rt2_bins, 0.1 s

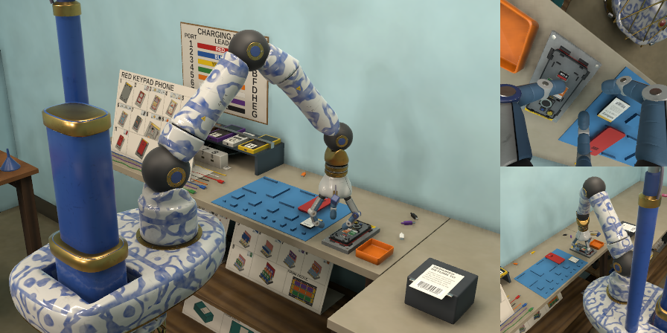R 463 -211 42, 0 0 -100, -7 100 0, 54, tips 0 -36 137, 30 18 137, -30 17 137. Base. Camera -786 -1014 838, 69 61 -39, 66 -75 0

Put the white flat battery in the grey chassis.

0 130 146 128 128 128 154 166 128 129 130 128 128 131 128 128 131 128 128 128
